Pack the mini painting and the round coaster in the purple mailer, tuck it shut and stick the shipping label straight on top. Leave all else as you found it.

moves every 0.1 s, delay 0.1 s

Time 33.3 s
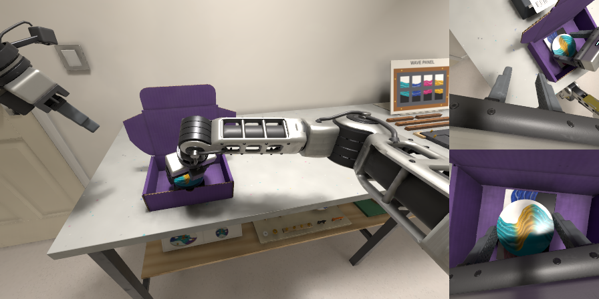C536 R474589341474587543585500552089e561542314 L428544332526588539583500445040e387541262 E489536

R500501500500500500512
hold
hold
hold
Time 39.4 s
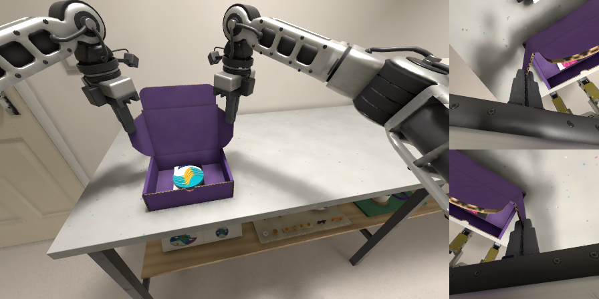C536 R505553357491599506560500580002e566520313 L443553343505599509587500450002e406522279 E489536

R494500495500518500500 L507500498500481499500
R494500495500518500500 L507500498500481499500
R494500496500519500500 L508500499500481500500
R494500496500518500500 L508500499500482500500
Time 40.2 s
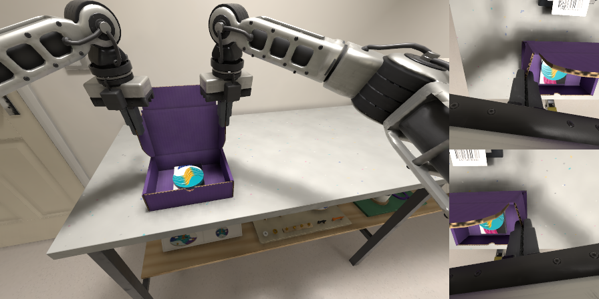C536 R501554353495599512592500539002e565519312 L448554341499599513600500500002e407522279 E489536

R497507487512512504500 L507507490513488500500
R498508487512511504500 L507508489513489501500
R499509487514508505500 L506509488515492501500
R501511486515505505500 L505511487516495502500
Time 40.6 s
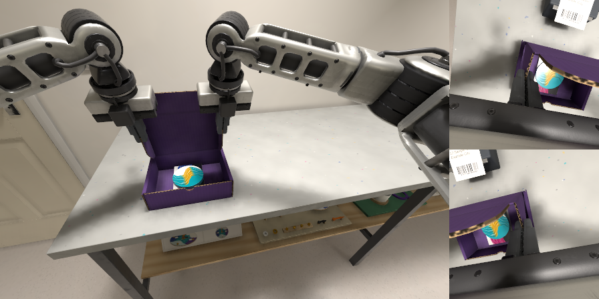C536 R500556347494595532598501518002e572520312 L452557337493595531597500523002e402524276 E489536

R502513486516503504500 L504513487517497502500
R502514487517502504500 L503514488517498503500
R502515488517501504500e510505498 L503515488518500503500
R502516489517500503500 L503516488517500503500
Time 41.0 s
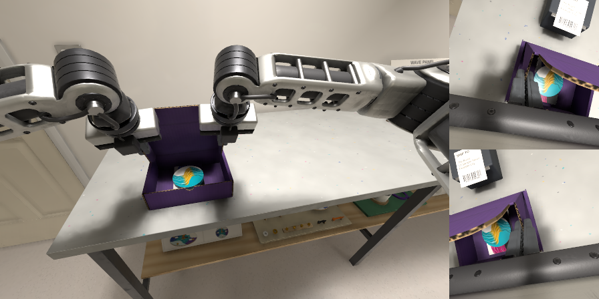C536 R500562341489583555599504513002e578522310 L453562331487583555596496528002e396527272 E489536

R502517490517500503500 L502516489517500504500
R502517491517499503500 L502517491517501505500
R502517493517499502500 L501516493516502505500
R502516494515499501500 L501515494515502504500
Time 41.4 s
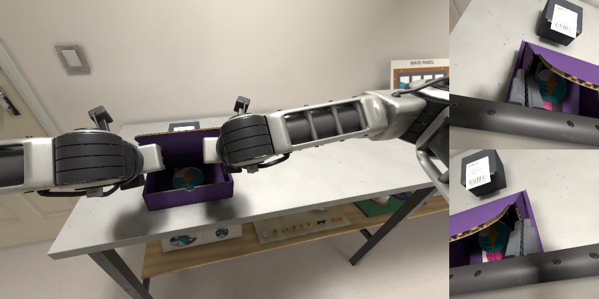C536 R501569337485564575599506515002e580527310 L454569327483564575596495526002e393534270 E489536

R501512495511499501500 L501512495511501503500
R501508497507499500500 L501507497507501502500
R500504499503499500500 L501503498
R500501500501500500500
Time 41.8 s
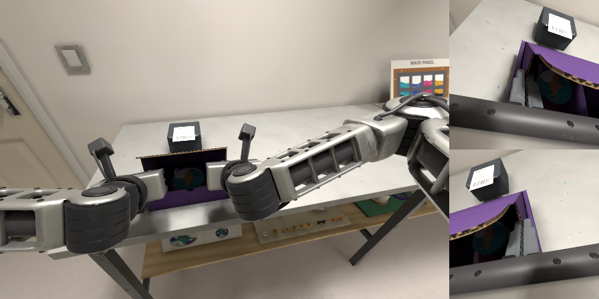C536 R502574335483549585598504517002e578533311 L455574325482549585597495523002e393540269 E489536

L500500500500500500500
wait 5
L500500501
hold
hold
hold
R499501500500500500520
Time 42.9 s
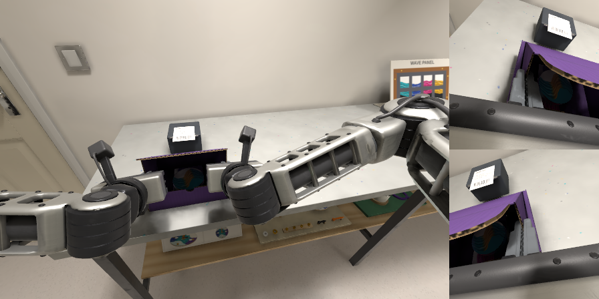C536 R502574335483549586598504517002e578533311 L455574325482549585597496523002e393540269 E489536

hold
hold
hold
R501498497498500500500
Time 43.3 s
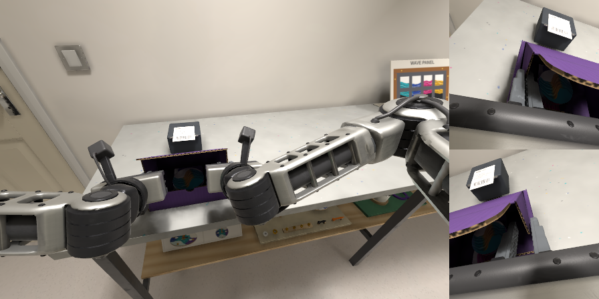C536 R502575335483549586598504517022e578533311 L455574325482549585597496523002e393540269 E489536

R502496492496500499500
R507495487492501498500e503491498
R513495484487502498500e510488496 Le500497501
R520494487484504498500
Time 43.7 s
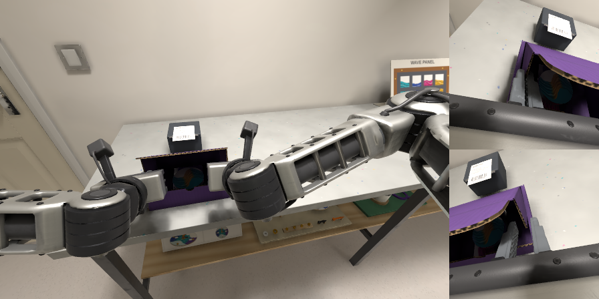C536 R504572330485556581599504516022e579530311 L455573325482548586597496523002e393539269 E489536

R526493495484505497500
R524485501487505497491
R515469505492504499500
R505458505495502499494
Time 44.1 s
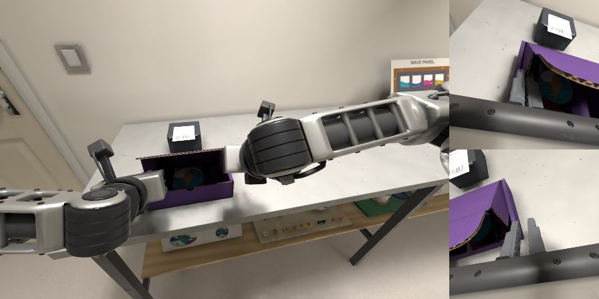C536 R514567329492572568600503509013e588526307 L454574325482549585597496523002e393539269 E489536

R499451505e499472495
R489455502500499500495
R477465498503497500500
R465481493507495499500
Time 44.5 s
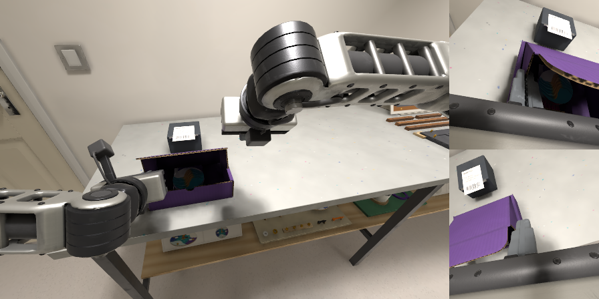C536 R511548330492574567600503509000e588516305 L454574325482548585597496523002e393539270 E489536

R455496489510494500500
R456508486511494500500
R465515485509494500500
R479518486506496500500
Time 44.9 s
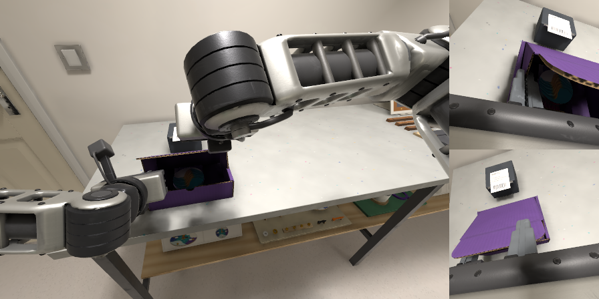C536 R494547325486564575598500518000e570511310 L455574325482549585597496523002e394539270 E489536

R492521488e485505504
R498522491e491507503
R500524494e496510504
R501522497
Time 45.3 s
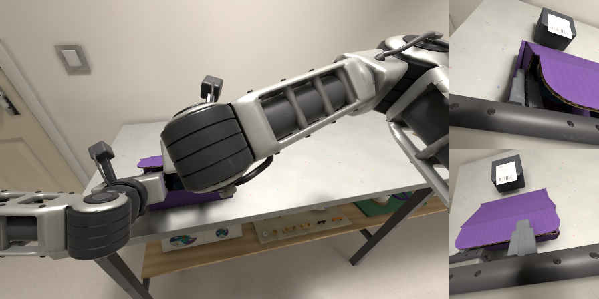C536 R490555321484561578598500520000e562514312 L455575325482548586597496523002e393539269 E489536

R501516499
R501508498
R501499498
R501493498
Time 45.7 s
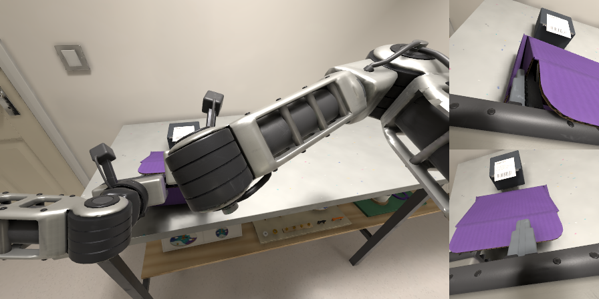C536 R490558320484560578598500520000e561516312 L455575325482547586598497522002e394539270 E489536

R501490499e502488496
R501492500e503487496
R500496500
hold
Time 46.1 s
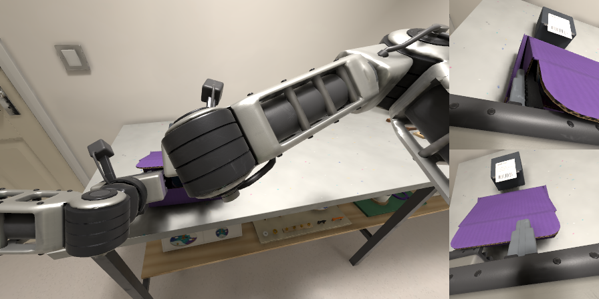C536 R490555320484561577598500520000e562512311 L455574325482549585597495523002e393539269 E489536

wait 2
R500500501 L500500501500500500500
R499500502 L499501502499500499500
R498500504 L498502502498500498500
R497501504 L497503502497499497500
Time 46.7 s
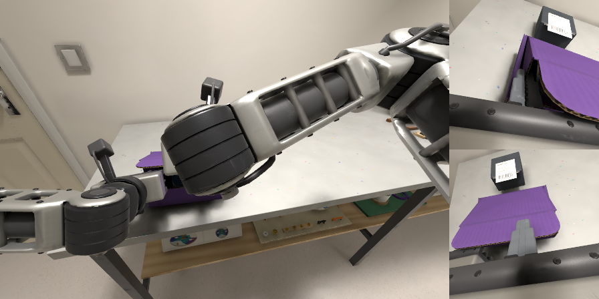C536 R490555320484562577598500520000e562512311 L454574325483550585597495523002e393539269 E489536

R497501503 L498502503497499497500
R498501502 L498501502498500498520
R499500501 L499501501
L500501500
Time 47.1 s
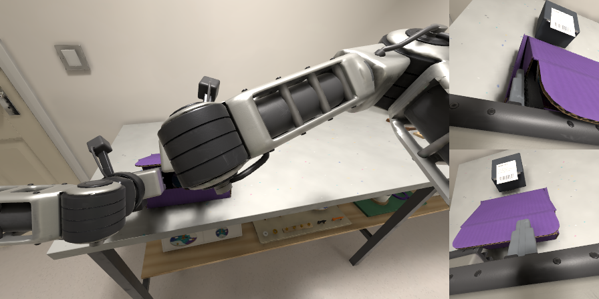C536 R489555322484562577598500520000e561512311 L453575326485554583597492523016e391539267 E489536

hold
L500500499
L500498496499500500500
L501496492498501501500
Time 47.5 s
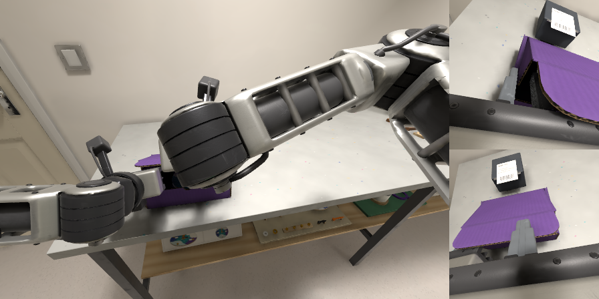C536 R489555322484562577598500520000e561512311 L454575326485554583597492523022e391539267 E489536

L500492486496501501500
L497491481493501501500
L489492481490499500500
L482493485488497499504
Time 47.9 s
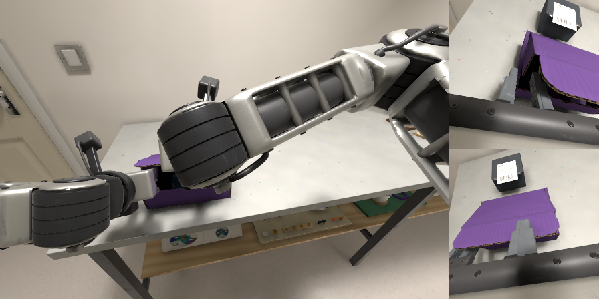C536 R489555322484562577598500520000e561512311 L453572319485561578597495522022e390536266 E489536

L478491493488496498500
L477487503490497498514
L481477514492498499500e493482489
L486468521494500500513
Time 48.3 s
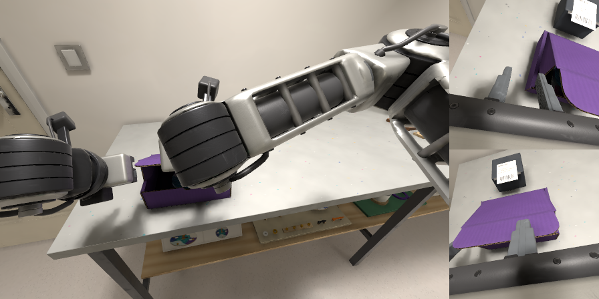C536 R489555322484562577598500520000e562512311 L443567318483573567596497527040e385532259 E488536

L490463526496502500500
L493465528497502499511
L500475530497502500500
L508488531497502500508
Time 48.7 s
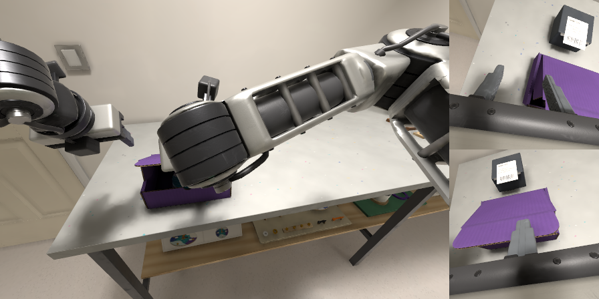C536 R489555322484562577598500520000e562512311 L439554328485577563597498526064e386524259 E489536

L518504532497502500500
L525516532497502500507
L529523533498503500500
L530525533498503500508
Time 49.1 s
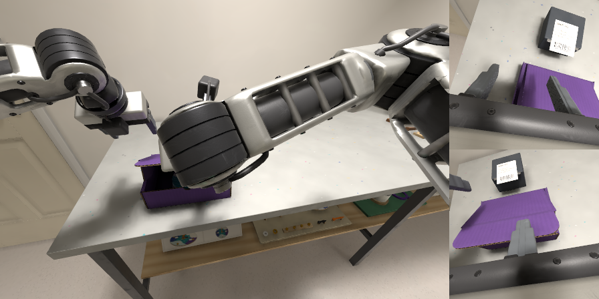C536 R489555322484562577598500520000e561512311 L448555343487580558597499522079e395523270 E489536

L530527532498502500500
L528527530498502500503
L521528524497502500500e524510516
L515528517498502500500e518509511
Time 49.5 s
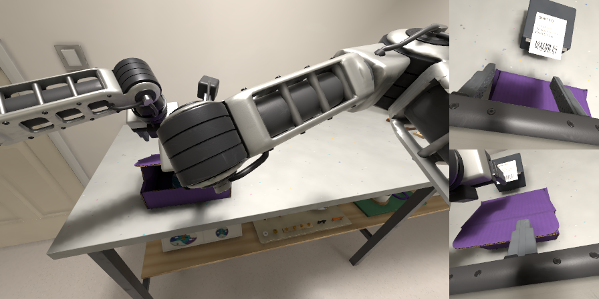C536 R489555322484562577598500520000e561512311 L460566356489583555598500519090e408528281 E489536

L508524509499502500500
L503517504
L500508501
L500504500
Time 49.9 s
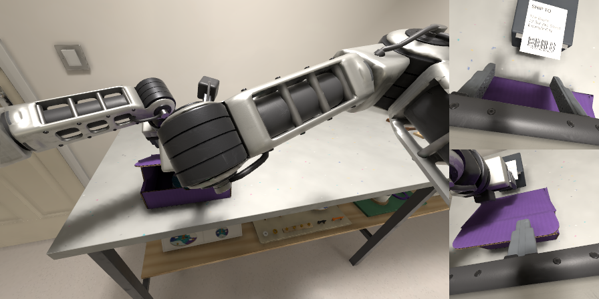C536 R489555322484562577598500520000e561512311 L463575360490584554599500517090e413531284 E489536

hold
hold
L500505501
L500511503
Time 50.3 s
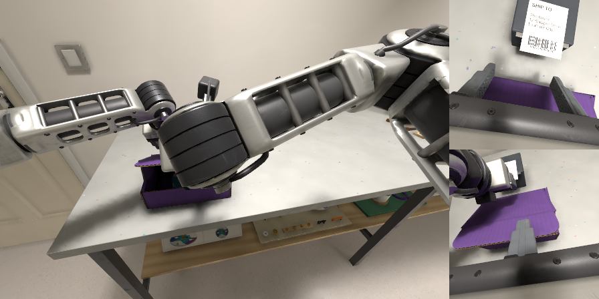C536 R489555322484562577598500520000e561512311 L463576360490584554599500517090e413532284 E489536

L500518506
R499500499 L500521508
R496499494e493495499 L500519507
R494498489500501500500e487489497 L499512505
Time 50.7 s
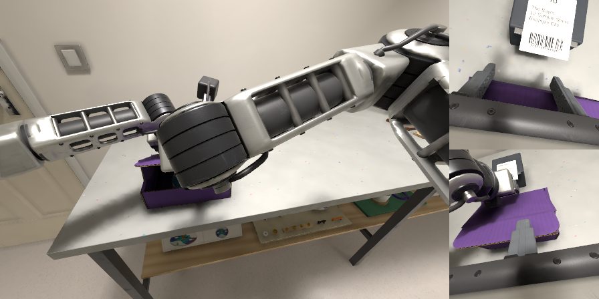C536 R488555321484562577598500520000e561512311 L463583363490584554599500517090e414535285 E489536

R491497485e481482494 L499508502
R489496483500502500500e477479492 L499505502500500500500
R489499484e478481491
R492504487e483489494
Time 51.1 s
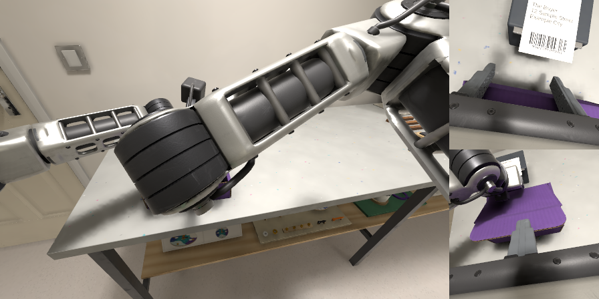C536 R485554316486561578598500518000e554505309 L463586364491584553599500517090e415537285 E489536

R496506493500501500500 L500501500
R498506497
R499505500
hold
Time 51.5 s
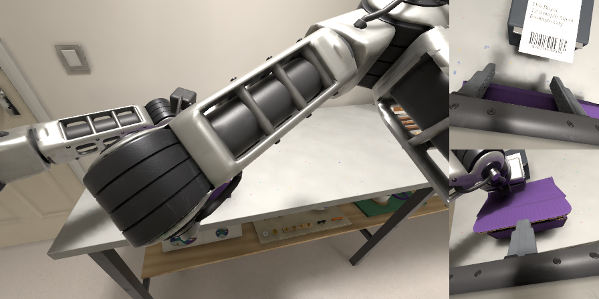C536 R482556312487561578599500517000e548503307 L463586364491584553599500517090e415537285 E489536

hold
hold
R500502501
R499506503
R499509505
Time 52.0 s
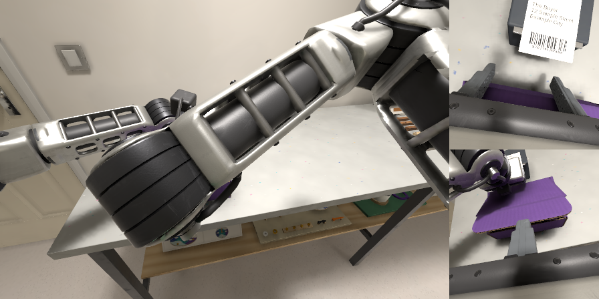C536 R482556312487561578599500517000e548504308 L463586364491584553599500517090e415537285 E489536

R499510506
R499512506
R499514506
R499516507
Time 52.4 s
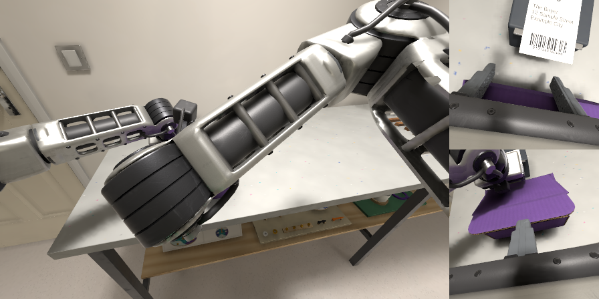C536 R482560314487561578599500517000e547506309 L462586364490584554598500517090e415537285 E489536

R499517507 L501504498499501500500
R499515508 L502504497
R499512508
hold
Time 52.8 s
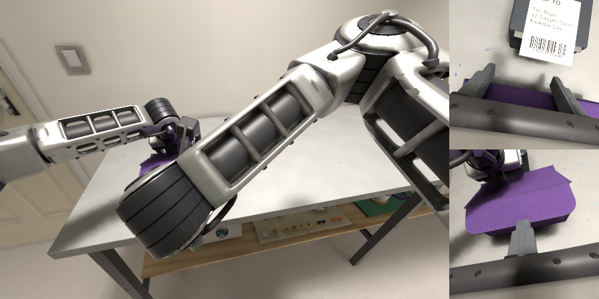C536 R482566314486562578598500517000e546509310 L462585365490583555598500518090e415537285 E489536

hold
hold
hold
R499504507
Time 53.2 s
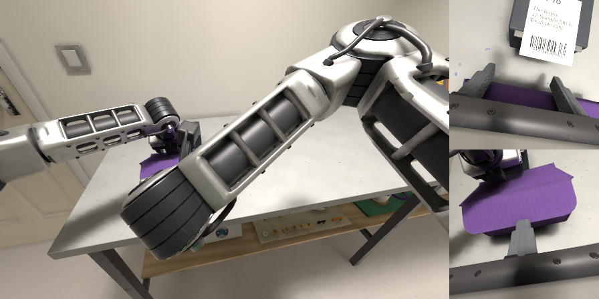C536 R482568315487562577598500517000e546510310 L462585365490584554598500518090e415537285 E489536

R499507508
R498510510
R498511512
R498511513
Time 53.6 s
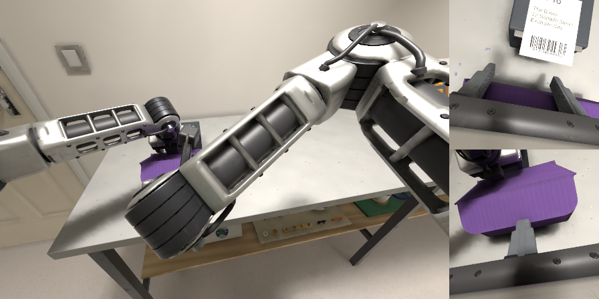C536 R482570316487562577598500517000e546512311 L462585365490584553598500518090e415537285 E489536

R498510514
R498509516
R498506517
R498504516e502500500 L502505498
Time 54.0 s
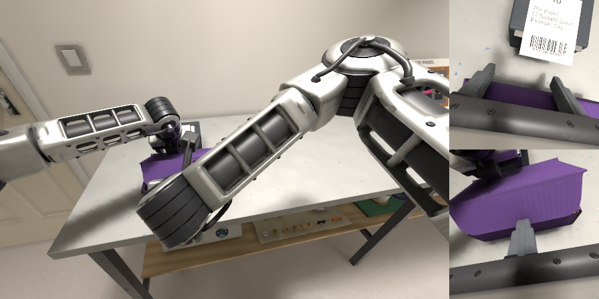C536 R481575321487562577598500517000e547515311 L462585365490584553598500518090e416537285 E489536

R498503514 L501506499
R499503508500500500500 L501510502
R500504504 L500515505
R500505501 L499520508
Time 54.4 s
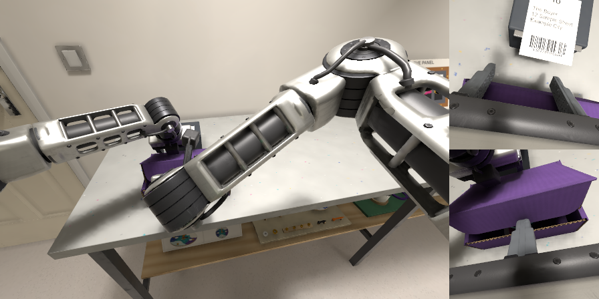C536 R480576325487561578599500517000e547515312 L462585365491584554598500517089e416537286 E489536

R500505499 L498522508
R501504498 L499519506
R501502499 L499515504
hold
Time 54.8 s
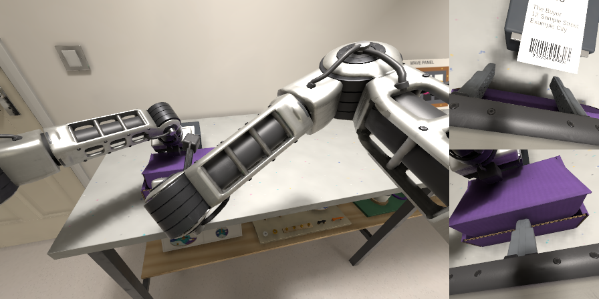C536 R480578324486562577599500517000e547516312 L462590369492584553598499518090e418540286 E489536

hold
hold
hold
R500499498
R501497495
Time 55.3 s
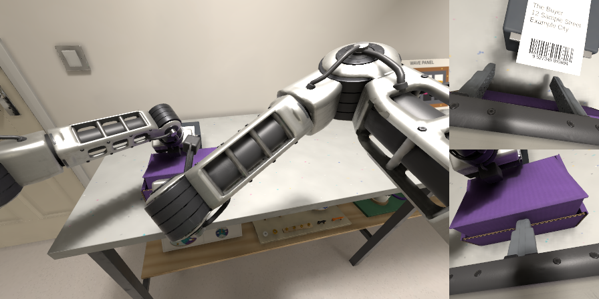C536 R481578324487562578599500517000e547516312 L462591369492584553598499517090e418540287 E489536

R502489492
R502481494
R502476503 L499508500
R500478513
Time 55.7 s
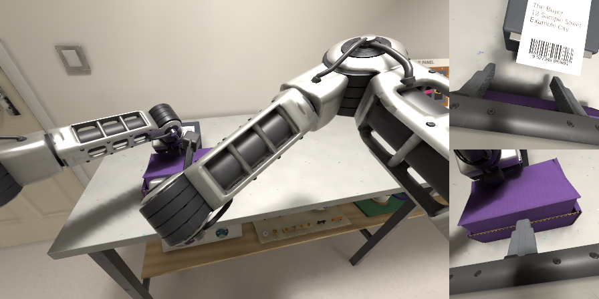C536 R481574321487561578599500517000e547514312 L462591369492584553598499517090e418540287 E489536

R497488522
R495499526e507499500
R496510519500499500500e502504501 L499505500
R498517509 L498501499
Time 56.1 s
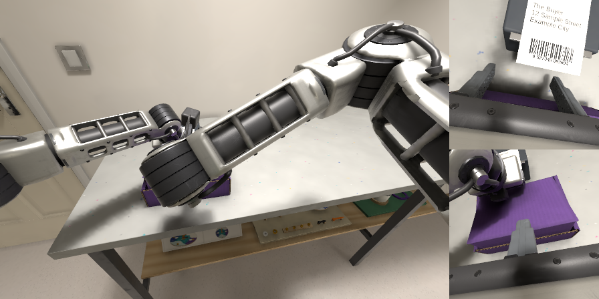C536 R481568327487562578599500517000e551511311 L462591369492584553598499517090e418540287 E489536

R500520502500499500500 L498488497
R500520498 L498474493
R500518497 L499461489501501501500
R500514498 L498460485501502502500
